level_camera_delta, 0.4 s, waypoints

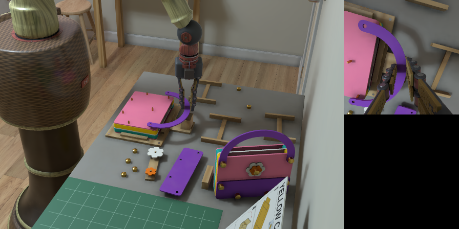R 56 880 1334, -1 100 1, 100 1 3, 20. Base. Camera 973, 0 57 82, 100 0 0

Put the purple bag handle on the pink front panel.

R503512506500500500495 B500499500
